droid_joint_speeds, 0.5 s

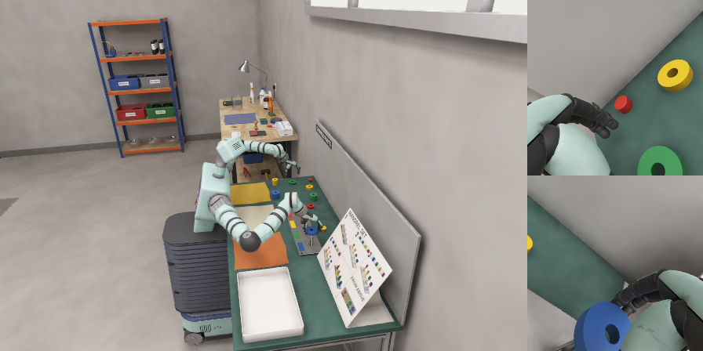R joints 52 86 -15 117 98 -102 85, 543 -353 108, 0 0 -100, 98 -20 0, 52, tips 12 7 104, 18 71 105, 4 72 105. L joints 72 90 -48 111 91 -78 74, 583 344 74, 0 0 -100, -100 -10 0, 72, tips 13 3 105, 18 -82 105, 4 -81 105. Torso joints 124. Base. Camera 188 -1733 1131, 8 89 -45, 99 -12 -4

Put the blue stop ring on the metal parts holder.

[-0.07, -0.03, 0.00, 0.02, -0.10, 0.07, 0.00, 0.54, 0.000, 0.000, 0.000, 0.000, 0.000, 0.000, 0.000, 0.000, 0.000, 0.00, 0.00, 0.00, 0.00, 0.00, 0.00, 0.00, 0.11, 0.000, 0.000, 0.000, 0.000, 0.000, 0.000, 0.000, 0.000, 0.000, 0.000, 0.000, 0.000, 0.000]
